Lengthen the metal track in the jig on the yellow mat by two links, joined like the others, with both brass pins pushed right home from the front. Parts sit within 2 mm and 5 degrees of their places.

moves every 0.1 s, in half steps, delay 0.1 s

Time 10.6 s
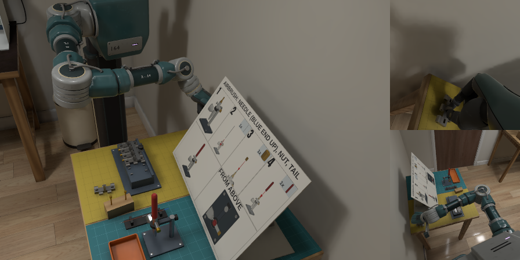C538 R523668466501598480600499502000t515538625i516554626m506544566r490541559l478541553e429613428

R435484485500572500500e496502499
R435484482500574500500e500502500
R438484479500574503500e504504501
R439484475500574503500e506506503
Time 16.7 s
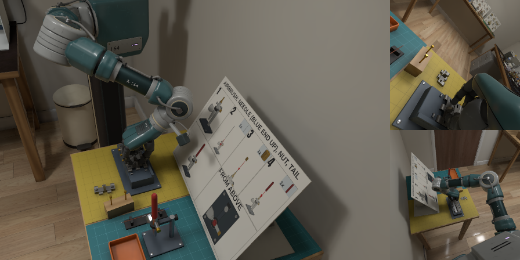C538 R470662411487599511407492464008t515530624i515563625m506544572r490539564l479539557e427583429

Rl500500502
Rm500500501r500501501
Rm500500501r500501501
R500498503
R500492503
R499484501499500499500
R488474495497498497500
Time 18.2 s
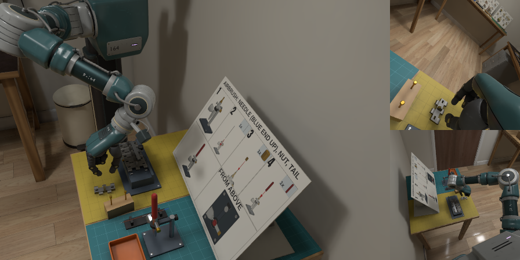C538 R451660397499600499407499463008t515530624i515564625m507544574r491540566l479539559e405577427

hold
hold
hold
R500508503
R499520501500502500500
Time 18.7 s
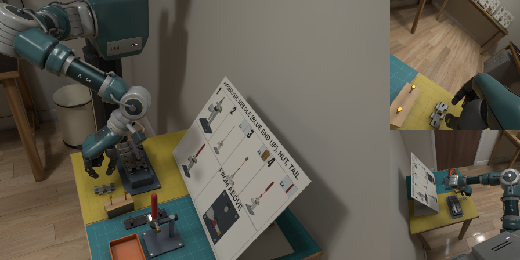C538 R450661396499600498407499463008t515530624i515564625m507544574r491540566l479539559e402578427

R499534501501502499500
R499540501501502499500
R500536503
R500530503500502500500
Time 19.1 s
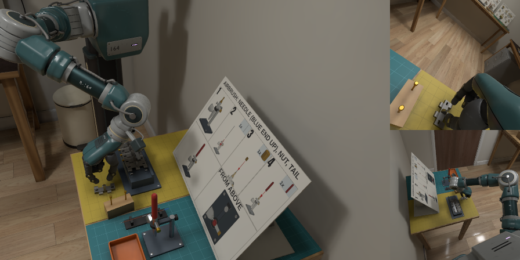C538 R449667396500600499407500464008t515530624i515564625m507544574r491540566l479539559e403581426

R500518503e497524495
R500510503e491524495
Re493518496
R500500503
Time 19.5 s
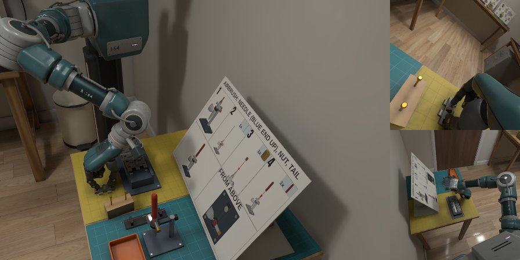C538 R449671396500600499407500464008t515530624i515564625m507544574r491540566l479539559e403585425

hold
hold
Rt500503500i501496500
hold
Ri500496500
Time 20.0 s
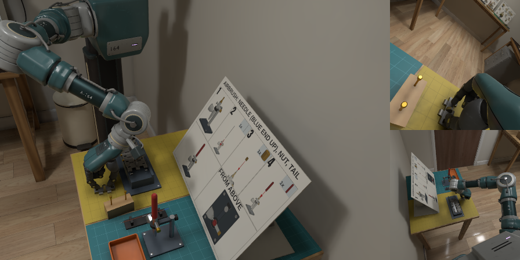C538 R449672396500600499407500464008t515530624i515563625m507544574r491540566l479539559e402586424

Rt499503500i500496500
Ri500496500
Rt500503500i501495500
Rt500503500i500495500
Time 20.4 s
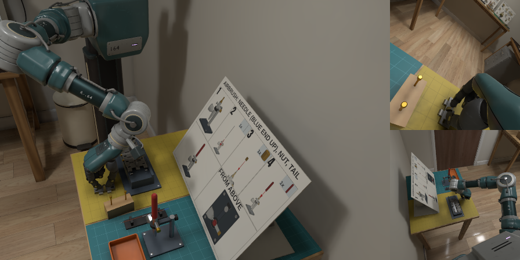C538 R449672396500600499407500464001t515534624i516558625m507544574r491540566l479539559e402586424

Rt500503500i500495500
Rt500503501i500495500
Rt501502499
Rt501505498i501493497m500500497r500500498l500501498
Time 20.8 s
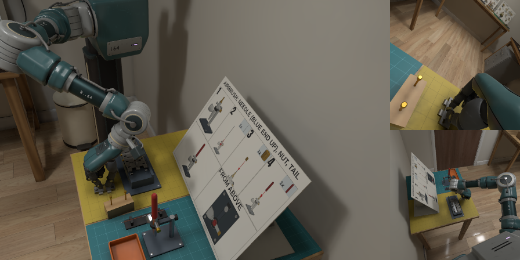C538 R449672396500600499407500464000t515536624i516554626m507544574r491540566l479539559e402586424

Ri501495497r500500497l501500497
Rt500511498i501494498m500500497l501500497
Rt501510498m500500497r500500497l501500498
Rm500500497r500500497l500500498
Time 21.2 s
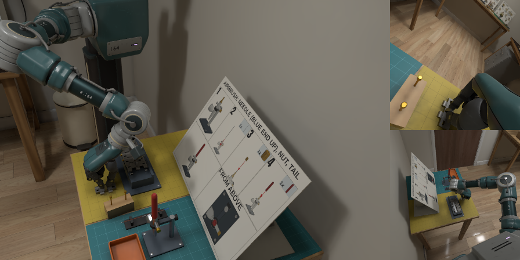C538 R449672396500600499407500464000t515534625i517550625m507544571r491540563l479539557e402586424

hold
Rm500500497r499501498l500501498
R500498503
R500492503500498500500
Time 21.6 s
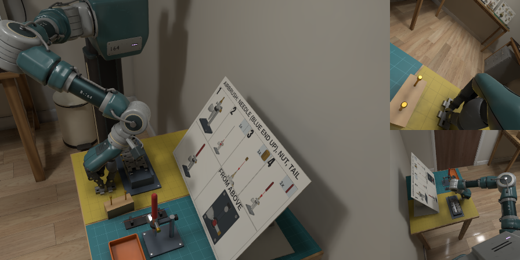C538 R449671396500600499407500464000t515535625i517551625m507544567r490540560l479540554e402586424

R503482503500490500500t501510497m500500498r500501498l500501499
R504472504500480500500
R510464506500466500500
R515460508499450499500e479468508
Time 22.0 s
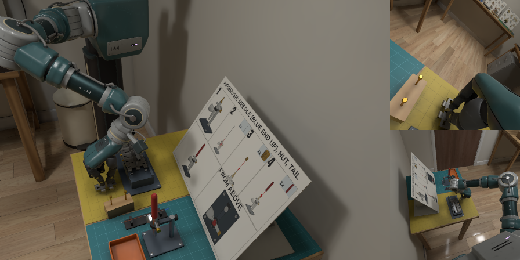C538 R450668396500600500410500455000t515535625i517551625m507544565r490541558l478541553e401584425

R516460509499438499500e465480506
R518460510497432500500e452490506
R517466508497430500500
R520470507499430499500
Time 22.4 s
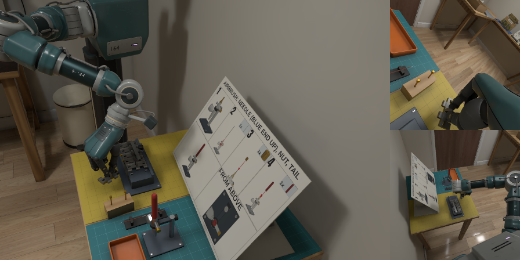C538 R453660397500600499438499421000t515535625i517551625m507544565r490541558l478541553e394580426

R519478509499430499500
R520482510499430499500
R519488512499430499500e440520508
R519490509497430497500e438524509
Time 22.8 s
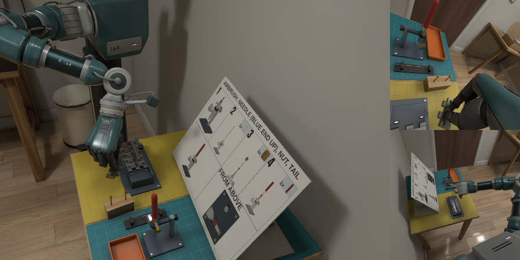C538 R458656399500600499484499401000t515535625i517551625m507544565r490541558l478541553e384579428

R516494509497430497500e443516513
R519494509499430499500
R520494510499430499500
R519494509500430497500t502510497i501496499r500501500
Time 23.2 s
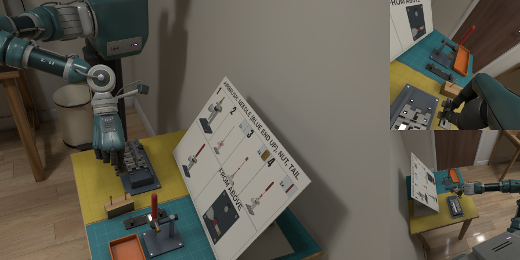C538 R461655400501600498534498406000t515535625i517551625m507544565r490541558l478541553e373582430

R519494509500430497500e465508512
R519494509498430496500e474514509
R520498510499430499500e478522504
R518504510499430499500e493522499
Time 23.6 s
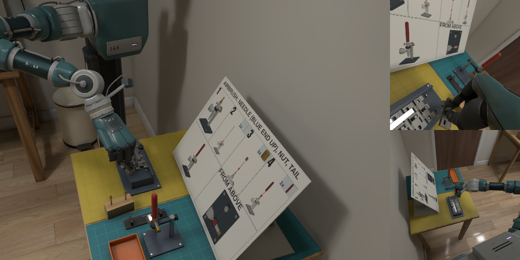C538 R465654402503600499575497434000t515537624i517552626m507544565r490542558l478541553e367584432

R519504509500428497500
R520504507498428496500
R519508509497428497500
R520510510497428497500
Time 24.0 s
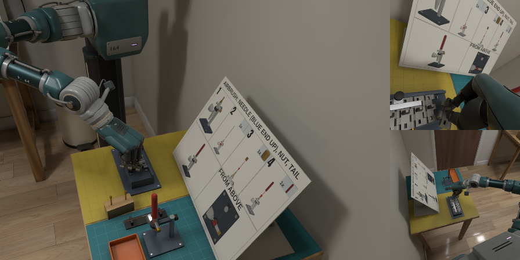C538 R469655403504600500598496478000t515537624i517553626m507544565r490542558l478541553e367588432

R518508510498432496500
R516508509500438497500
R513506509499448499500e537522485
R512504508499462499500e531510490
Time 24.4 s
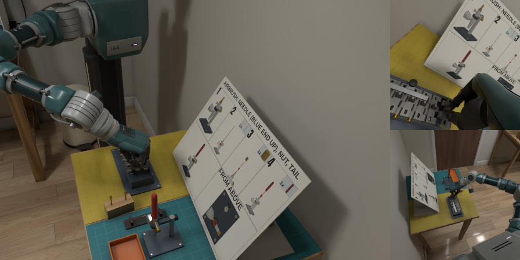C538 R473658404504600501597496524000t515537624i517553626m507544565r490542558l478541553e373596428

R506500505499478499500
hold
hold
R500500503
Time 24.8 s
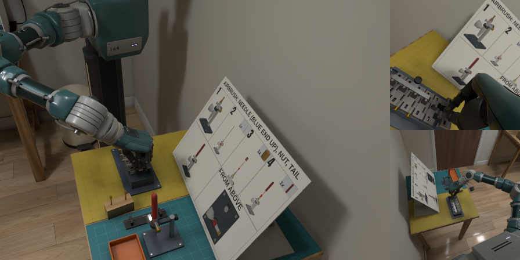C538 R474658405505600501593495537000t515537624i517553626m507544565r490542558l478541553e377597427

hold
hold
R500502503500504500500
R500508503500506500500
R497512503500506500500
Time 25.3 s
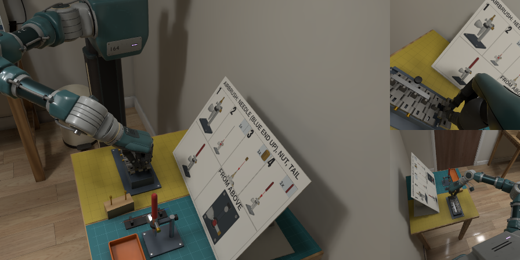C538 R474659405505600501593495536000t515537624i517553626m507544565r490542558l478541553e377597427

R497512503500506500500
R499510501
R500506503
hold
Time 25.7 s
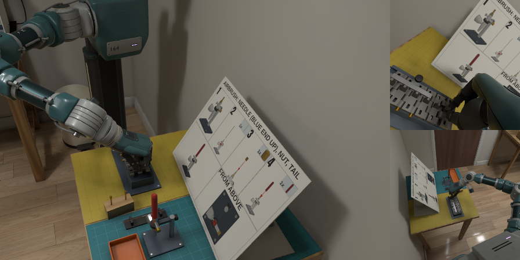C538 R473661405505600501594495533000t515537624i517553626m507544565r490542558l478541553e376598427

hold
hold
hold
hold
R503500503500502500500
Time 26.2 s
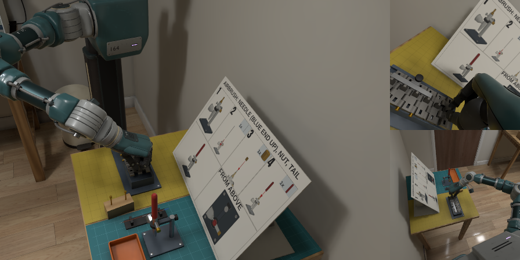C538 R473661405505600501594495533000t515537624i517553626m507544565r490542558l478541553e376598427

hold
hold
hold
Rt503509498i501493498
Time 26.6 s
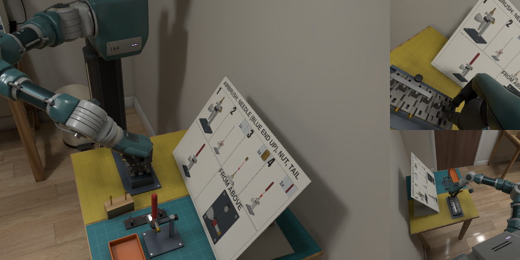C538 R474662405505600501595495532000t515537624i517553626m507544565r490542558l478541553e376598427

R499496504
R499496504499498501500
hold
R501500501500500500500
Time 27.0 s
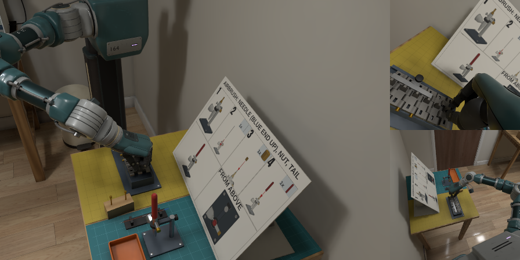C538 R473661405504600501594496533000t516537625i517553626m507544565r490542558l478541553e376598427

hold
hold
R500498503499498499500
R499500504
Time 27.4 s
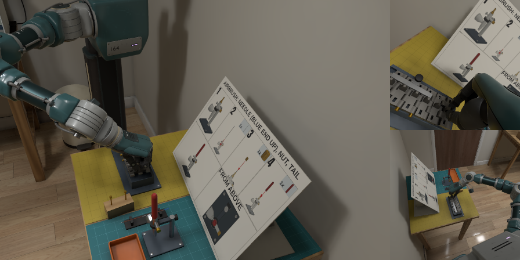C538 R473662405505600501595495532000t516537625i517553626m507544565r490542558l478541553e376598427

R499504504497498500500
R500508503
R501508501
hold
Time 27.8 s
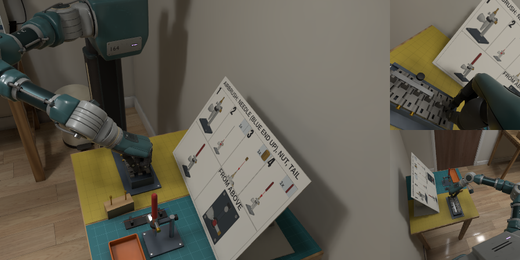C538 R473663405505600500594495534000t516537625i517553626m507544565r490542558l478541553e376599427

R500500503
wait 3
Rt501506498i500495498
Rt500502499i500498499
Rt500499500i500501500
hold
Rt501499500i500503501
Rt501498500i500504501
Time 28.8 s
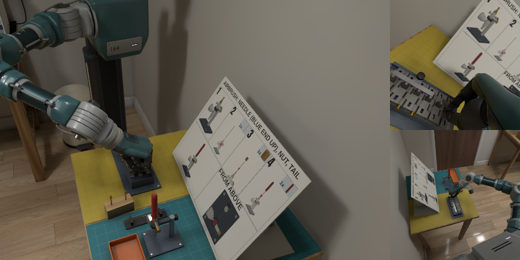C538 R473663405505600500594495534000t515535625i517553626m507544565r490542558l478541553e376599427

Rt501495500i499511501m500500501r500500501l500500501
Rt500493499i498516499m500499505r500499504
Rt499496500i497514499m500500506r500499505l500499502
Rt499499500i499504498m500500506r500500503l501498503
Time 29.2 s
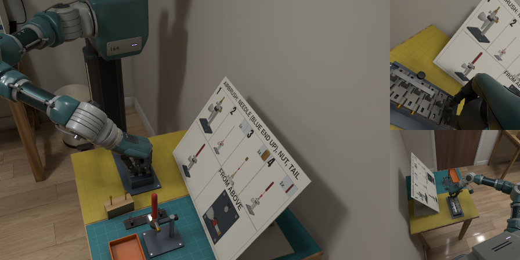C538 R473663405505600500594495534008t516530625i516563627m507543568r490541561l478541554e376599427

Ri500498499m500500502r500500502l501498503
Rm500500502r500500502l500499504
Rm500500502l500500502
R500490503r500500502l500500502
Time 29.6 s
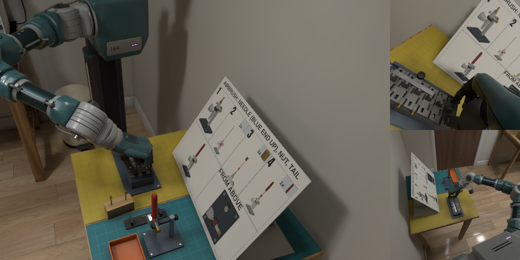C538 R473663405505600500594495534009t515530625i515564626m507543572r490541564l479539558e376599427

R500480503m499500502r500499501
R500466503r500499501
R502458504m500500501
R502462504
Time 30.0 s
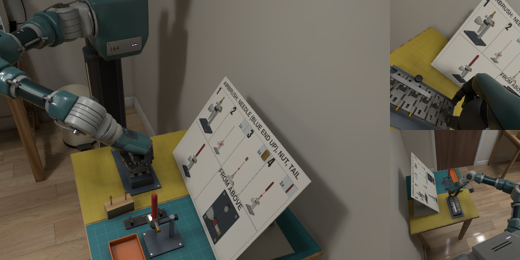C538 R473659405505600500594495533008t515530625i516564626m506543574r490540566l479539559e376598427

R500472503e499486501
R500486503
R500494503
hold
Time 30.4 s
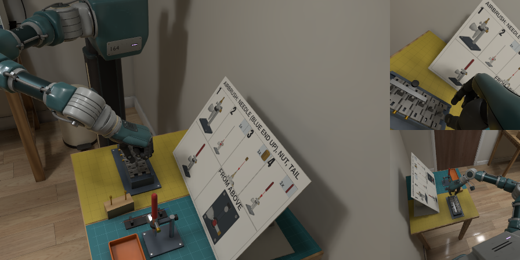C538 R473654405505600500594495533008t515530625i516564626m507543574r490540566l479539559e375595427

hold
Rt500499500i499502501
Rt500491501i499512502
Rt500476502i499527502
Rt500465499i500535498
Rt500467497i501530496
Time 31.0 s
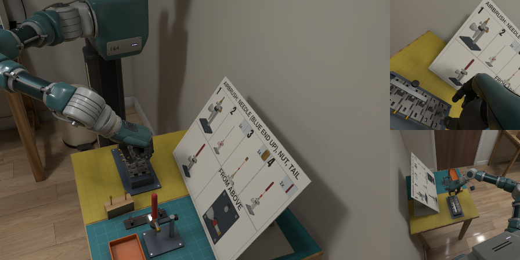C538 R473654405505600500594495533024t515521626i514576628m507543575r490540566l479539559e375595427

hold
hold
hold
hold
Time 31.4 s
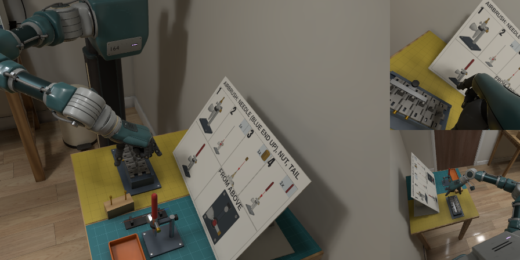C538 R473654405505600500594495533070t515488623i515604624m507543574r490540566l479539559e375595427

hold
R500498500497506500500t500505501i499495501
R498500496495514503500t500510501i499489501
R497500489490526505500t500513501i500488501
R496502483486536506500t500512498
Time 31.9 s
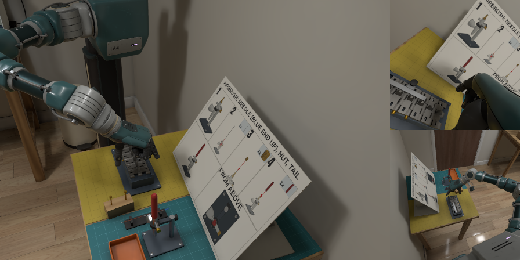C538 R473654404504600497596497527059t515495624i515595626m507543575r490540566l479539559e375594428

R496502480484544509500t500511493i500492491
R495504479482548511500t500512486i500490486e503456505
R496502478481550512500t501511485i501489483
R496502478481550512500t501510489i501490489
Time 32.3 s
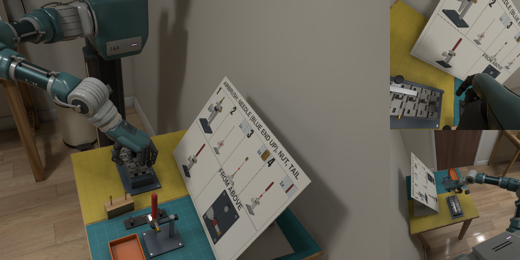C538 R471655398494599486600505496036t515512615i515581615m507543575r490540566l479539559e374588429

R497504476479550511500t500502497i500501501
R496504475479550511500t500506497i500497498m500500497r500500498l500500499
R496504475479550511500t500501498i501498498m499500500r500500501l500500501
R496504475479550511500t500504498i501493496m500500499r500500499l500500499e539506489
